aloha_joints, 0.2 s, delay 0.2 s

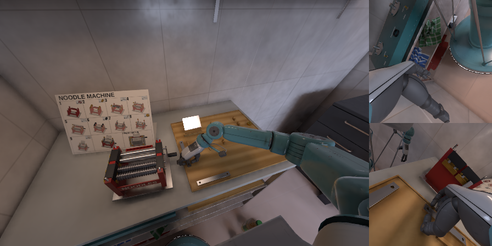R joints 54 46 -70 97 93 -53 -55, 428 -129 807, 0 9 -100, 1 100 9, 15, tips 17 26 107, 17 68 108, 6 44 74. L joints -55 20 0 110 0 -35 1, 25 337 610, -38 27 -89, -88 21 43, 96, tips 15 12 123, 21 -106 124, 4 -106 125. Torso joints 300. Base. Head -17 43. Camera 150 -25 1360, 69 -22 -69, -30 -95 0
[-0.958, 0.355, -0.005, 1.919, -0.005, -0.614, 0.015, 1.00, 0.015, 0.012, 0.123, 0.021, -0.106, 0.124, 0.004, -0.106, 0.125, 0.950, 0.797, -1.220, 1.691, 1.629, -0.917, -0.961, 0.15, 0.017, 0.026, 0.107, 0.017, 0.068, 0.108, 0.006, 0.044, 0.074, 0.300, 0.000, 0.000, 0.000, -0.302, 0.759]

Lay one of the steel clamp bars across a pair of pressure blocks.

[-0.958, 0.355, -0.006, 1.918, -0.005, -0.614, 0.015, 1.00, 0.015, 0.012, 0.123, 0.021, -0.106, 0.124, 0.004, -0.106, 0.125, 0.950, 0.797, -1.220, 1.692, 1.628, -0.917, -0.960, 0.07, 0.018, 0.031, 0.107, 0.017, 0.060, 0.108, 0.006, 0.044, 0.074, 0.300, 0.000, 0.000, 0.000, -0.302, 0.759]
